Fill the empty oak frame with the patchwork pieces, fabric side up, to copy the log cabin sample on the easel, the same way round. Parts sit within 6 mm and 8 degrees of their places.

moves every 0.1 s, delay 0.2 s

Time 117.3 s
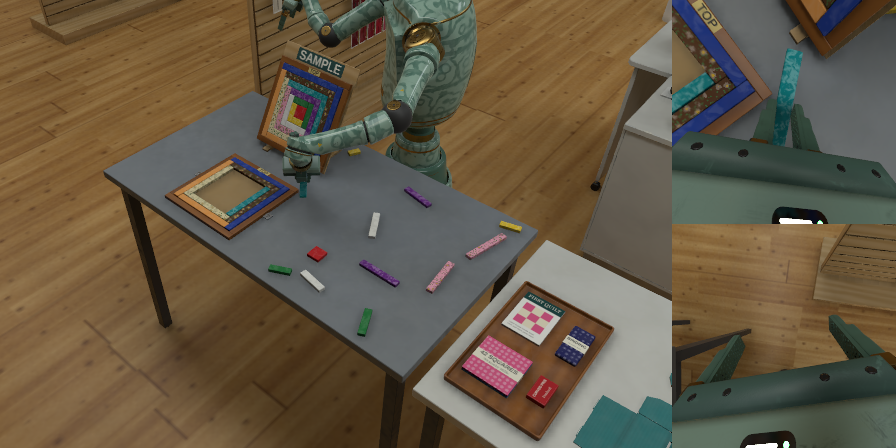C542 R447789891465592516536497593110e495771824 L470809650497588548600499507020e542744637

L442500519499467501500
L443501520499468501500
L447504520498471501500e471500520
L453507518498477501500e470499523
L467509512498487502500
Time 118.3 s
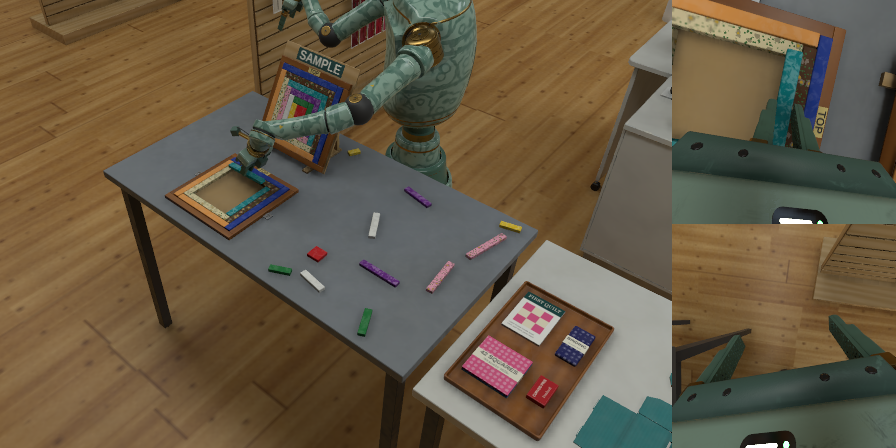C542 R447789890465592516536497593110e495771824 L426813666464588531565500576020e516748655

hold
L500506499
L500512499
L500511499
L501506500
L500502502
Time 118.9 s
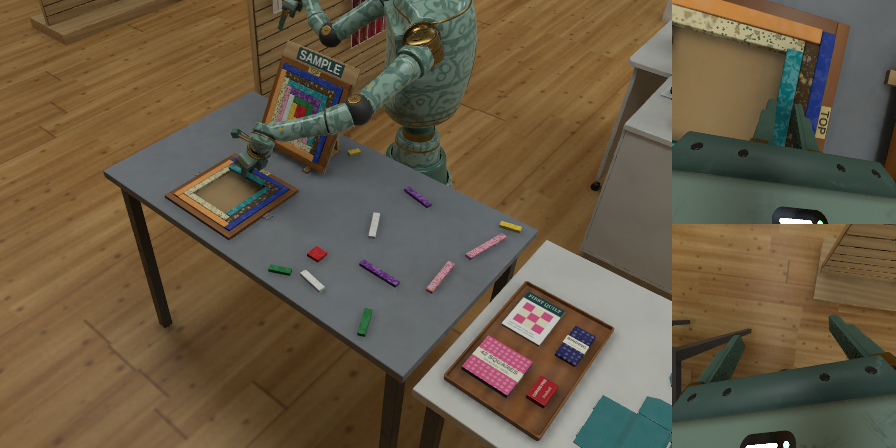C542 R447789891465592516536497593110e495771824 L426816666464588531566500575020e516750656

L498500502
L498501502501500501500
L500503501502500502500
L502503501502500503500
L503502502
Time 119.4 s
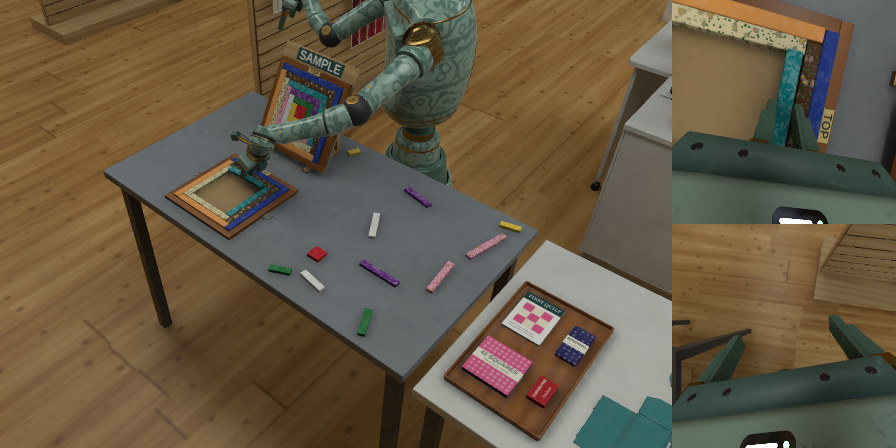C542 R447789891465592516536497593110e495771824 L425818666464588531566501575020e515751658

L503501501
L501500499500500500510
L501500498500500500509
hold
hold
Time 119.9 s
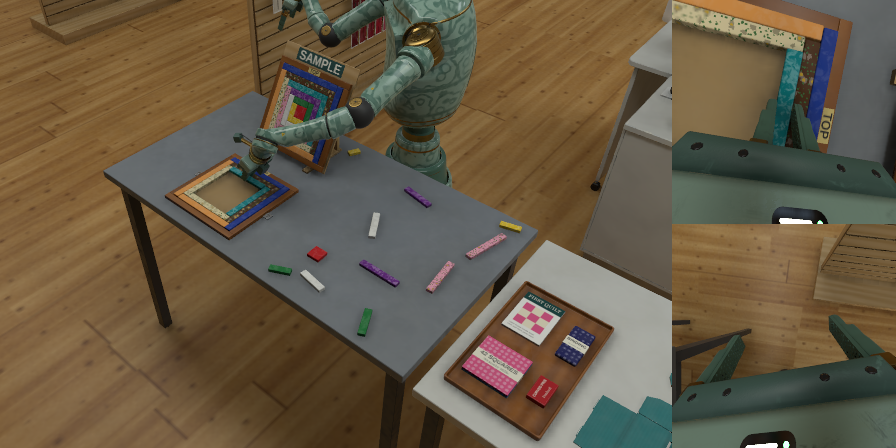C542 R447789891465592516536497593110e495771824 L426819667461586533566501575030e517752656

L500500500
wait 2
L501492500
L505484498
L521478491500502500500
L538478484500505499509
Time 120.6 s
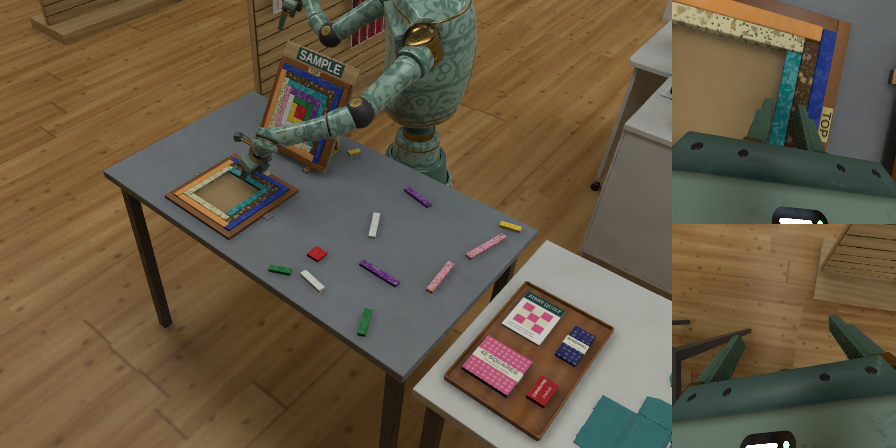C542 R447789891465592516536497593110e495771824 L426817666461586533566501576029e517752656

L551484479500510499500
L558492476499515498500
L561497475499518498500
L562498475499519498500
L563499474498519498500
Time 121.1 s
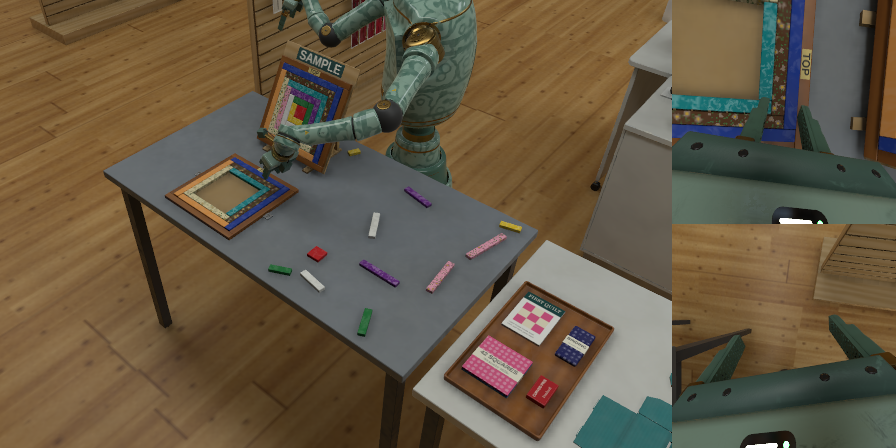C542 R447789891465592516536497593110e495771824 L450809656468588537577502563038e536745640

L562499474498519498500
L562500475498519498500
L563500475498519498500
L563500474498519498500
L562499474498519498500
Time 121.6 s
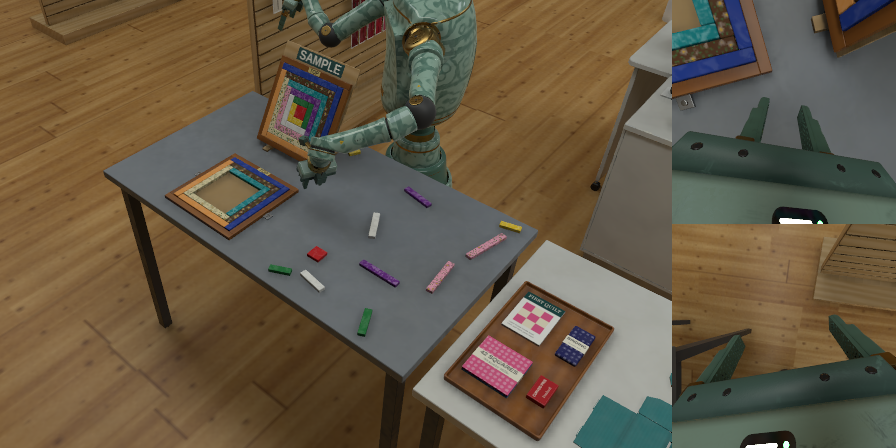C542 R447789891465592516536497593110e495771824 L484809642484590540594502533038e558737632

L562500474498520499500
L563500474498520499500
L563499474498519499500e528481503
L562499474498519499500e526485504
L562500474497519500500
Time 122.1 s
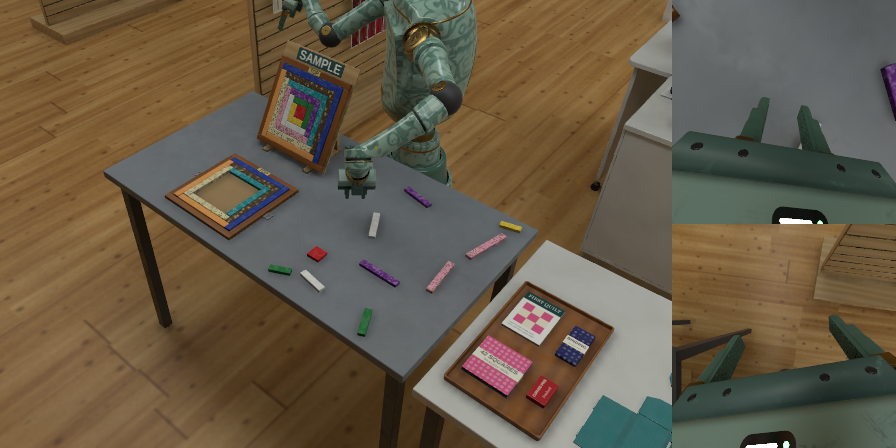C542 R447789891465592516536497593110e495771824 L517809628500592539600501498038e575725631

L562500474497518500500
L562499474497518500500
L561499474497519500500
L561500475498519500500e521492508
L561500475498518501500e522496508
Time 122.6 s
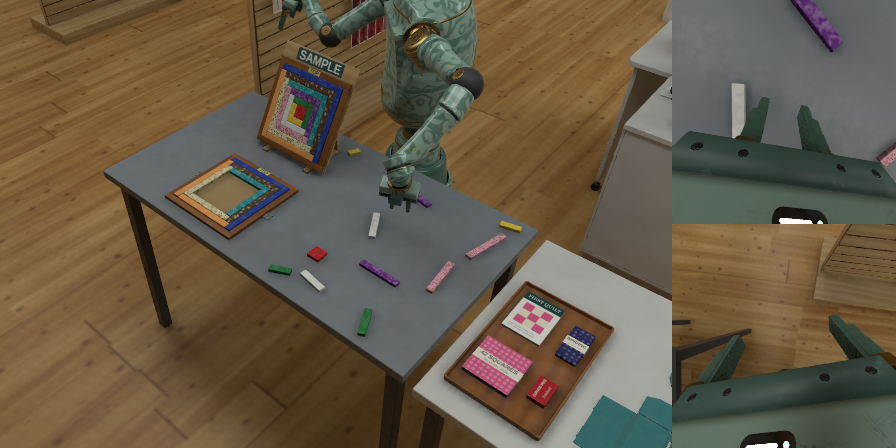C542 R447789891465592516536497593110e495771824 L554809612512594530592501460038e590714635

L561499475497518501500e521497508
L561499475497518501500e520499508
L560500475498518501500e519503508
L559501475498518501500e518507507
L556504476498516501500
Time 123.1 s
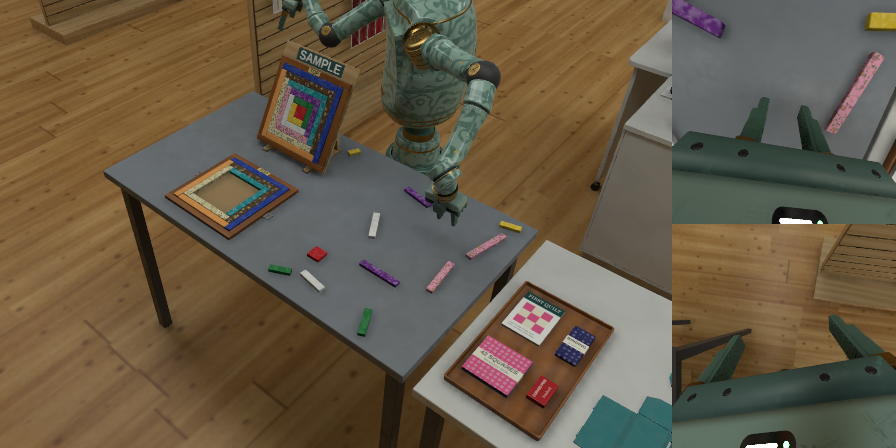C542 R447789891465592516536497593110e495771824 L584810600518596522575501434038e600713639

L548508479498512501500
L534510485498507501500
L519509492
L507505496
hold
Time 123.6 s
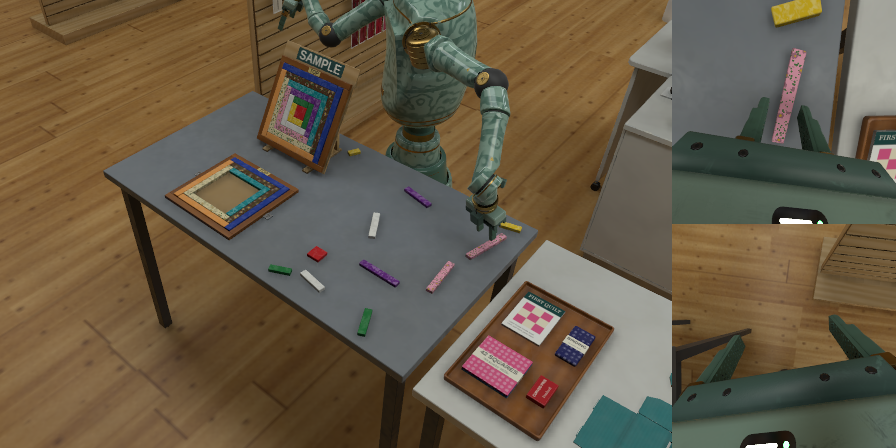C542 R447789890465592516536497593110e495771824 L609813589520597516559501419038e607720641

hold
hold
L500500500
L500501500
L500505500
L500510500
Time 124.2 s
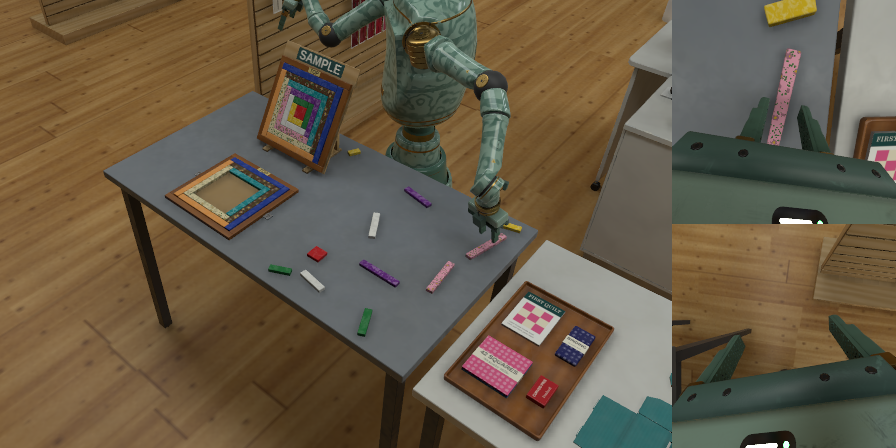C542 R447789891465592516536497593110e495771824 L610814588520597515559500419038e607722641

L500514500
L500515500
L500513500
L500509500e500511499
L500505500e503509501
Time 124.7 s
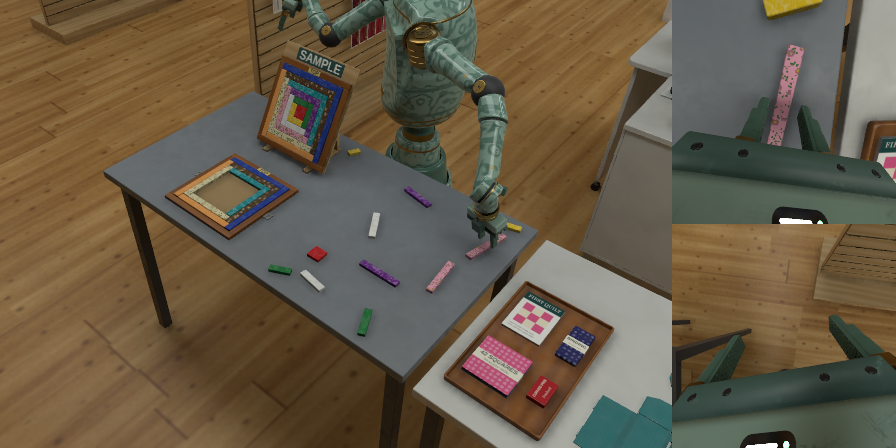C542 R447789890465592516536497593110e495771824 L610820588520597515559500419038e605726640

L501503501e502505500
Le502502501
L500500500
hold
L500500500500500500473
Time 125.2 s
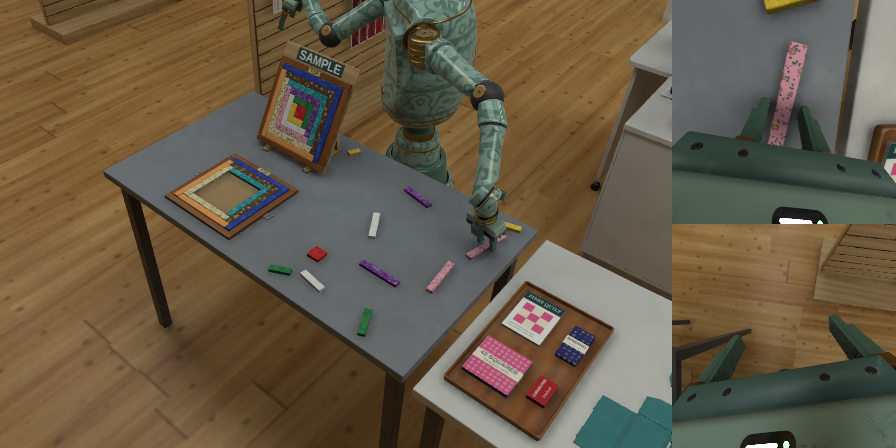C542 R447789891465592516536497593110e495771824 L610823589520597515559500419038e605730640

L500500500
hold
hold
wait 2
L500492500
L499483501500501500500
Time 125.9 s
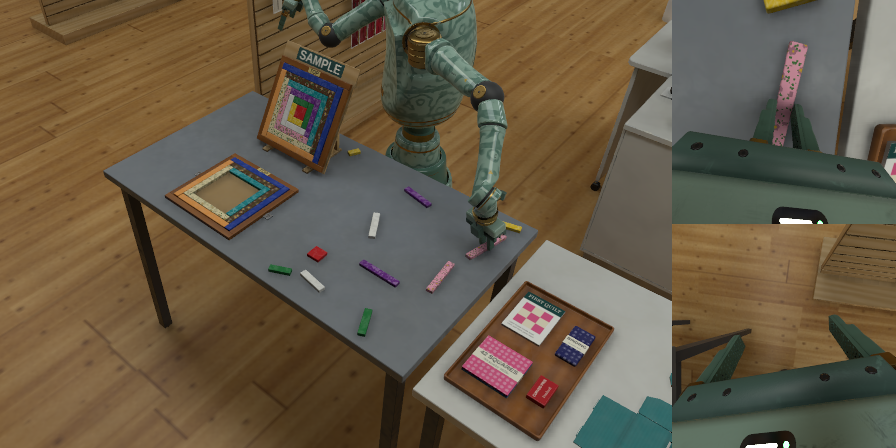C542 R447789891465592516536497593110e495771824 L610823588520597515559500419020e605730640

L492473503500504501500
L482467505500510502500
L468469509499519503500
L455475512499527504500
L448482513499531505500e507487507
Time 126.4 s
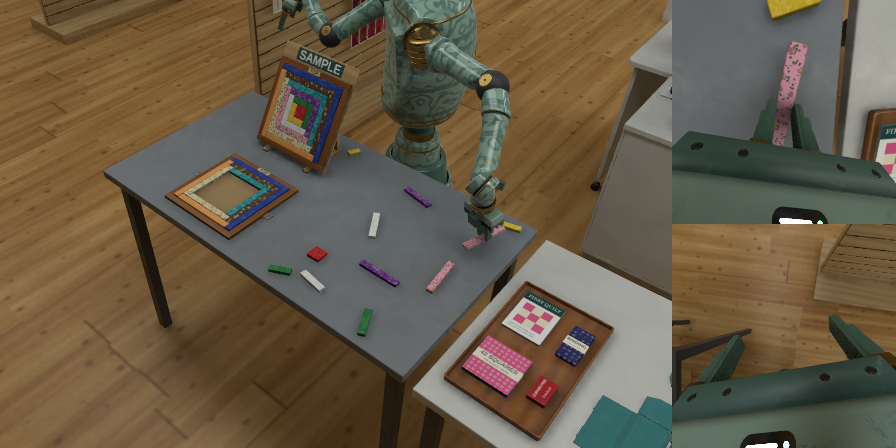C542 R447789890465592516536497593110e495771824 L606813589520597513552500415020e609721642

L446489514499532506500e505496504
L445493514500532506500e500501500
L444496514501532506500e494505495
L444499514501532506500e492509493
L444500514501532506500e487511490
